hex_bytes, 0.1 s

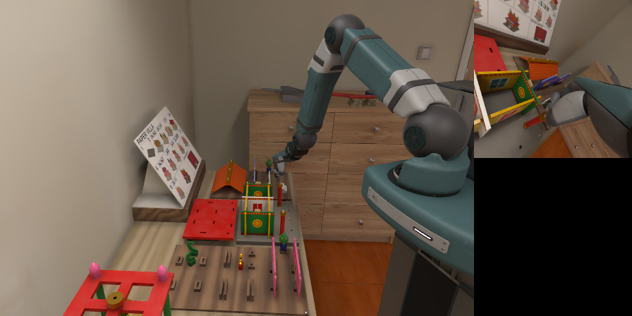R 156 615 1150, 0 100 3, -41 -3 91, 0, tips 33 57 86, 17 56 127, 6 45 82. Base. Camera 745, 0 42 91, 100 1 0

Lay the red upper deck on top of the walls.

800800800800800800FFF7FF80881A7F382E807800800800800800800
